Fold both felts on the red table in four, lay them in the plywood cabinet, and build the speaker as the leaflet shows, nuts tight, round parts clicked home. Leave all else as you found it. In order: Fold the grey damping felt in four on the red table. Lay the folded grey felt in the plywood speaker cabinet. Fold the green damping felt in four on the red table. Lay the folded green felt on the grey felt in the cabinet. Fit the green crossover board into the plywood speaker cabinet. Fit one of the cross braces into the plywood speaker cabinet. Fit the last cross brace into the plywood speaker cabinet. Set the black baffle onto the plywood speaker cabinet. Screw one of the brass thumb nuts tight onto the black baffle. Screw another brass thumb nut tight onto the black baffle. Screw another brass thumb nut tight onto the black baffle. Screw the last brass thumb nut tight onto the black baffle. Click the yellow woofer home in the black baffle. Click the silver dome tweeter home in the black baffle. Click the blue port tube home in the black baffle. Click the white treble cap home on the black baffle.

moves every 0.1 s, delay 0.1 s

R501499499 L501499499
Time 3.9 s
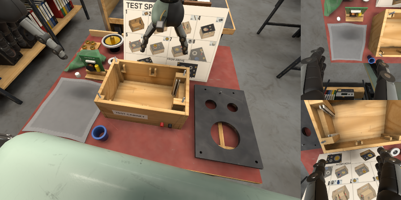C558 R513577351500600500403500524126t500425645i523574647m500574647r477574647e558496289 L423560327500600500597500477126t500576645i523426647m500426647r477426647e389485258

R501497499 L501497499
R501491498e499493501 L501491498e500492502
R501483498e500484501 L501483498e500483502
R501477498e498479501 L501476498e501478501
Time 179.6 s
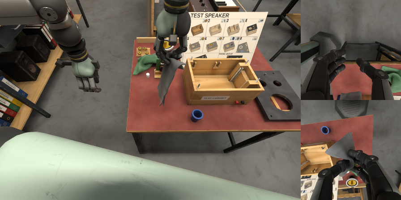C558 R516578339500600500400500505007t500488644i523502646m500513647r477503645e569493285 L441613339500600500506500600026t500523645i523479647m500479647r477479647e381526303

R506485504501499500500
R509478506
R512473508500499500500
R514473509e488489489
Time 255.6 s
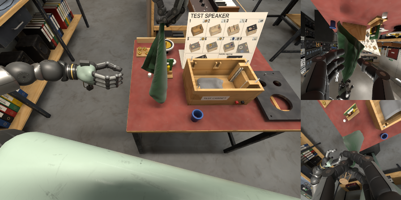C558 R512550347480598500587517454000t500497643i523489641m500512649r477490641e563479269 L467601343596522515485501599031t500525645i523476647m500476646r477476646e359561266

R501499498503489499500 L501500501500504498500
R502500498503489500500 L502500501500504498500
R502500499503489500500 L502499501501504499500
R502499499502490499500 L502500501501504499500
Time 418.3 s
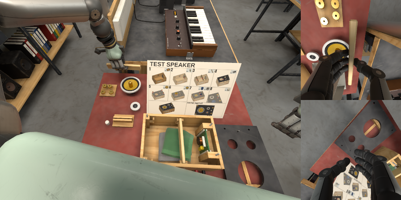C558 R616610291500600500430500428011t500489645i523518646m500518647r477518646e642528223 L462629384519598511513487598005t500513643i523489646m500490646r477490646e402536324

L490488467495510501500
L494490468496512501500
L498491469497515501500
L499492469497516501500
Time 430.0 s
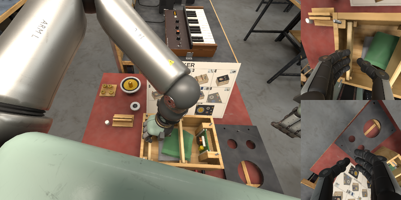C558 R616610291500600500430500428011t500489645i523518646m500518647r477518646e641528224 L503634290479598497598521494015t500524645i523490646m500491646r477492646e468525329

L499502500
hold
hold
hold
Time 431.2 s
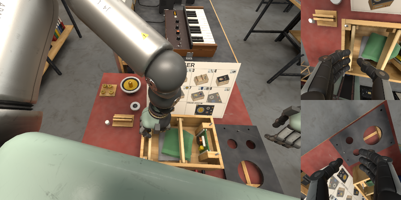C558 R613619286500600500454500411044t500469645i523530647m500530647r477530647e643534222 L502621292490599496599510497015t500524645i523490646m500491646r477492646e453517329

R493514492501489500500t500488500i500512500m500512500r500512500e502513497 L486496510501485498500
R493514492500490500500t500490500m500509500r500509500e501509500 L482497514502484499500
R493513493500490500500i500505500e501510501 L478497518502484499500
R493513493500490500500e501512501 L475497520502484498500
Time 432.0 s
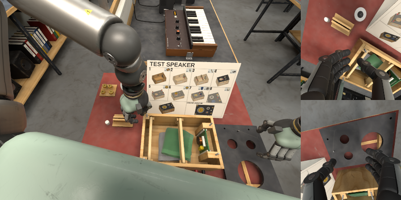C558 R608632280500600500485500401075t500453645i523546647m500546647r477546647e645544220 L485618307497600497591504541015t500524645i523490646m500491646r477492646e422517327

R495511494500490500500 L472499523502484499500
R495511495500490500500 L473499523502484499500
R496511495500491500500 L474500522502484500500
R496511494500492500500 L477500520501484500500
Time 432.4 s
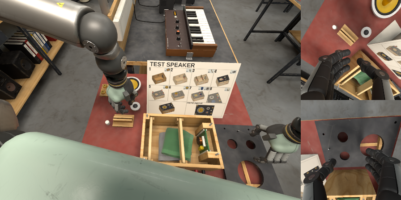C558 R606637278500600500500500400075t500452645i523546647m500546647r477546647e645546221 L473618318500600499578501562015t500524645i523490646m500491646r477492646e405521322

R496511495501494500500 L478500519501484500500
R497510495501495500500 L479501518501484500500
R497510495500496500500e501507501 L479502518501484500500
R497510495500496500500 L479502518500484500500
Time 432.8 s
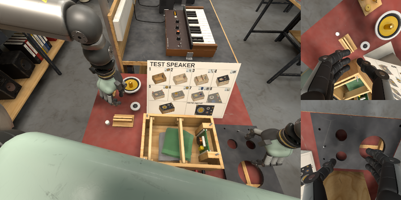C558 R605642276500600500510500401075t500452645i523546647m500546647r477546647e645548220 L464618327500600500560500580015t500524645i523490646m500491646r477492646e395525317

R497509495500496500500 L480503518500484500500
R497509496500496500500 L480504518500483501500e490504494
R498509496500496500500 L480505517501484501500e491503494
R498509495500496499500 L481505517501484500500
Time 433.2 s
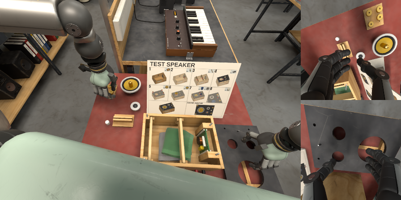C558 R604647275500600500516500401075t500452645i523546647m500546647r477546647e645550220 L455620335500600499539501592015t500524645i523490646m500491646r477492646e389528313

R498508495500496500500e501506501 L481505517500484500500
R498508497501496500500e501506499 L481506517500484500500
R499508496500495500500e501503501 L482506517501484500500
R499507496500495500500e500501501 L483506516501484501500
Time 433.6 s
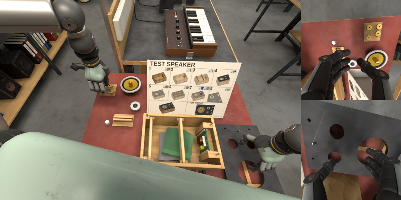C558 R603650273500600500523500403075t500452645i523546647m500546647r477546647e645551220 L447622343500600499515501599015t500524645i523490646m500491646r477492646e385531311

R499506498500497500500e500501501 L486506513500487501500
R499504498500498500500 L490504509500491500500
R499502498 L495502504501495500500
L498500500
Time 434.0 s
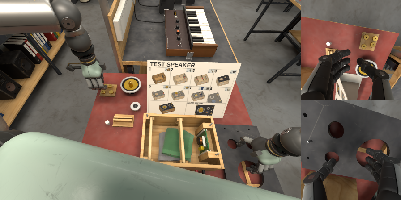C558 R603654272500600500528500404075t500452645i523546647m500546647r477546647e645552221 L441625349500600499495501600015t500524645i523490646m500491646r477492646e383533310

hold
hold
hold
hold
R500499500
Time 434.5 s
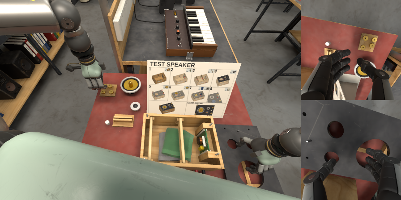C558 R603654272500600500528500404075t500452645i523546647m500546647r477546647e645552221 L440625350500600500494500600015t500524645i523490646m500491646r477492646e383533310

L501499500
R500500500
hold
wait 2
R499500500t500502500i500499500m500499500r500499500
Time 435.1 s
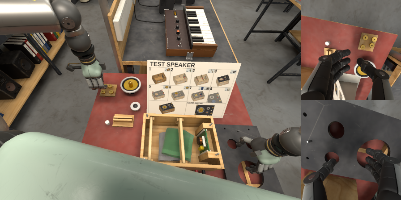C558 R603654272500600500528500404075t500452645i523546647m500546647r477546647e645552221 L441625350500600500494500600015t500524645i523490646m500491646r477492646e384533310

R498502502t500508500i500496500m500496500r500496500
R497505503t500502500i500499500m500499500r500499500
R496507504500501500500
R497507502t500498500
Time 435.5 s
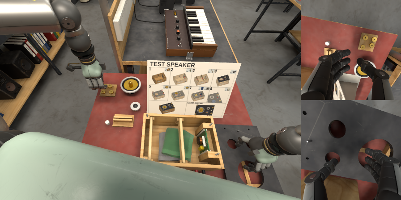C558 R602656274500600500528500404070t500456645i523544647m500544647r477544647e645552223 L441625350500600500494500600015t500524645i523490646m500491646r477492646e384533310

R499507500t500498500e499506502
R500507499
R500507499 L500499498
R500506500
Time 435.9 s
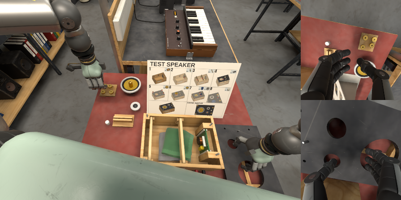C558 R602659274500600500527500404072t500455645i523544647m500544647r477544647e645554225 L441625350500600500494500600015t500524645i523490646m500491646r477492646e384533310

R499506499
R499505499
R500503499
R500501499
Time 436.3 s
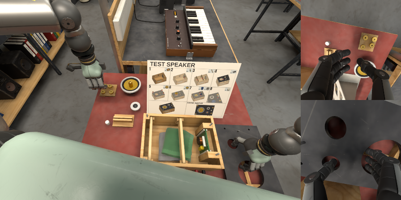C558 R602662274500600500527500404072t500454645i523544647m500544647r477544647e645554226 L441625350500600500494500600015t500524645i523490646m500491646r477492646e384533310

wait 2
Rt500503500i500497500m500497500r500497500
Rt500505500i500495500m500495500r500495500
hold
Rt500505500i500495500m500495500r500495500
Rt500505500i500495500m500495500r500495500
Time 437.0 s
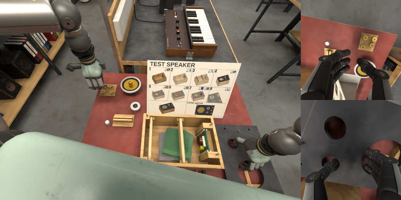C558 R602662274500600500527500404065t500458645i523541647m500541647r477541647e645555227 L441625350500600500494500600015t500524645i523490646m500491646r477492646e384533310

Rt500505500i500495500m500495500r500495500
Rt500505500i500501500m500495500r500495500
Rt500500499i500501500m500495500r500495500
Rm500495500r500499500
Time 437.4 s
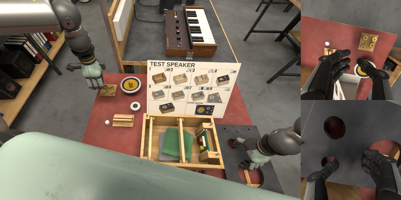C558 R602662274500600500527500404056t500462645i523538647m500535647r477536647e645555227 L441625350500600500494500600015t500524645i523490646m500491646r477492646e384533310

Rm500495500
Rm500495500
Rt500500501m500495500
Rt500509499i500495499m500496499r500495499
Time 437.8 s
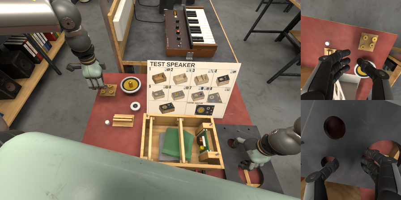C558 R602662274500600500527500404051t500461644i523539647m500530647r477535647e645555227 L441625350500600500494500600015t500524645i523490646m500491646r477492646e384533310

Rt500527494i500486498m500487497r500486498
Rt500542484i500478495m500479493r500478494
Rt500545480i500476494m500476491r500476493
Rt500545480i500474494m500473491r500473493
hold
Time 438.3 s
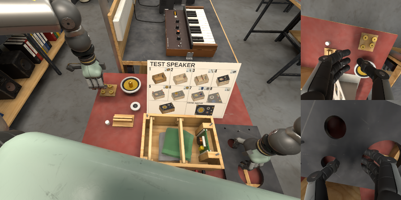C558 R602662274500600500527500404046t500465644i523536646m500529646r477533646e645555227 L441625350500600500494500600015t500524645i523490646m500491646r477492646e384533310

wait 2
Rt500524493i500486498m500486497r500486497
Rt500501500i500499500m500499500r500499500
R500500499t500499500i500501500m500501500r500501500
hold
Rt500501500i500501500m500501500r500501500
Rt500500499i500501500m500501500r500501500
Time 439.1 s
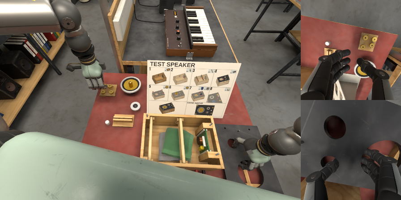C558 R602662274500600500527500404051t500462644i523538646m500530647r477534647e645555227 L441625350500600500494500600015t500524645i523490646m500491646r477492646e384533310

Rt500496500i500505500m500505500r500505500
Rt500492500i500508500m500512500r500509500
Rt500493501r500507500
Rt500497501i500502500m500507500
Ri500499500r500501500
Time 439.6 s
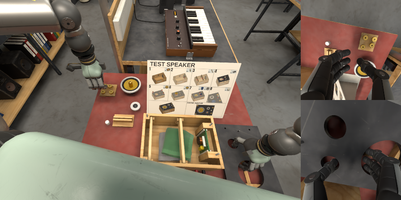C558 R602662274500600500527500404066t500456644i523545646m500540647r477542647e645555226 L441625350500600500494500600015t500524645i523490646m500491646r477492646e384533310

Ri500497500
hold
R499500499
R499501499
R500502499
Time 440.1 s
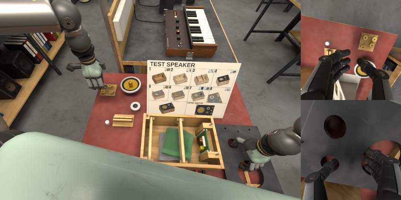C558 R602663274500600500527500404069t500456645i523543646m500542647r477543647e645555227 L441625350500600500494500600015t500524645i523490646m500491646r477492646e384533310

R500502500e501503500
Re500503501
hold
hold
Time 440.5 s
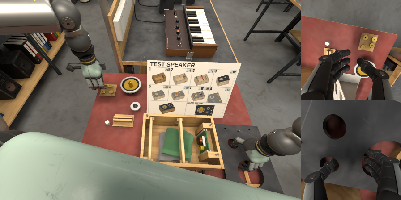C558 R602664274500600500527500404069t500456645i523543646m500542647r477543647e645556227 L441625350500600500494500600015t500524645i523490646m500491646r477492646e384533310

hold
Rt500503500i500496500m500497500r500496500
Rt500505500i500495500m500495500r500495500
Ri500495500r500495500
Rt500505500i500495500m500495500r500495500
Rt500505500i500500501m500495500r500495500
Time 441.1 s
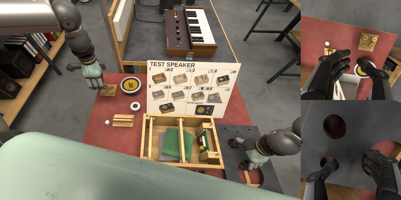C558 R602664274500600500527500404062t500459645i523539646m500538647r477539647e645556227 L441625350500600500494500600015t500524645i523490646m500491646r477492646e384533310

Rt500505500i500501500m500495500r500495500
Rt500505500m500495500r500495500
Rt500500499m500494500r500500499
Rm500494500
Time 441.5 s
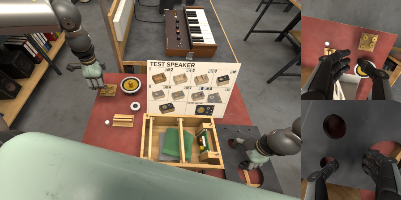C558 R602664274500600500527500404052t500463645i523540647m500533647r477535647e645556227 L441625350500600500494500600015t500524645i523490646m500491646r477492646e384533310

Rt500501500m500499500
Rt500519496i500491499m500492498r500490499
Rt500536488i500481497m500483495r500481497
Rt500546479i500475495m500475492r500474494
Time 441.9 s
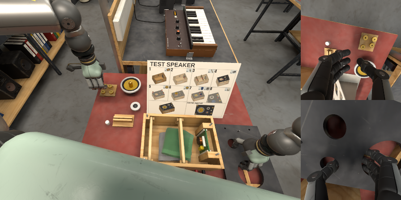C558 R602664274500600500527500404048t500464645i523538646m500530647r477535646e645556227 L441625350500600500494500600015t500524645i523490646m500491646r477492646e384533310

hold
Ri500474494m500474491r500474493
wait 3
R500497499
R500495499
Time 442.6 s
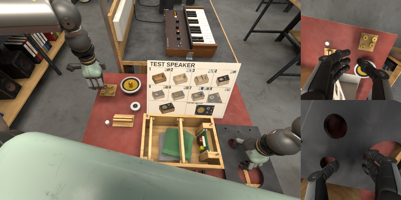C558 R602664274500600499527499404046t500466644i523538646m500530647r477534646e645556227 L441625350500600500494500600015t500524645i523490646m500491646r477492646e384533310

R501493500
R501491500
R501490500
R501490500
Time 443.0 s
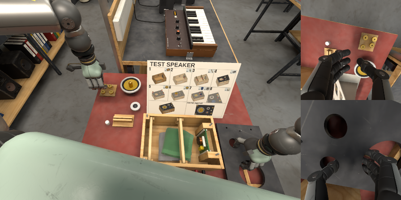C558 R602662274500600500527500404046t500466644i523538646m500530647r477534646e645555225 L441625350500600500494500600015t500524645i523490646m500491646r477492646e383533310

R501489500
R501489500
R501491500
R500494499
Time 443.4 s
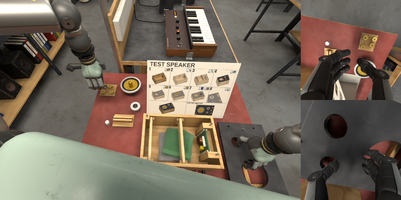C558 R603658275500600500527500404046t500466644i523538646m500530647r477534646e645554224 L441625350500600500494500600015t500524645i523490646m500491646r477492646e383533310

R500496499
hold
hold
hold
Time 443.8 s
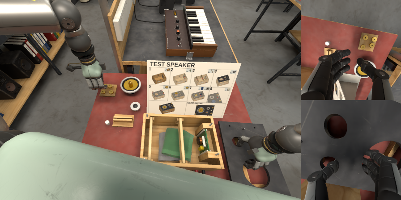C558 R603657275500600500527500404046t500466644i523538646m500530647r477534646e645554223 L441625350500600500494500600015t500524645i523490646m500491646r477492646e383533310

R500495500 L498500500
R501490501 L498500500500499500500
R502485503 L497500501500498500500
R503482503500500499500 L496500502500497500500
R503480504 L496501503500497500500
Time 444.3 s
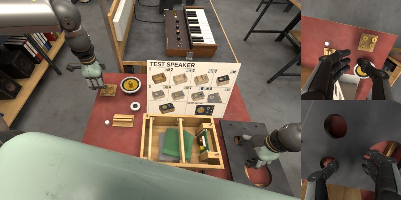C558 R604653276500600500527500404046t500466644i523538646m500530647r477534646e645554222 L440626350500600500493500600015t500524645i523490646m500491646r477492646e383533310

R503479505 L496502503500497500500
R502478505 L497502503500497500500
R501477506 L497502504500497500500
R500475506500501500500 L497502504500497500500
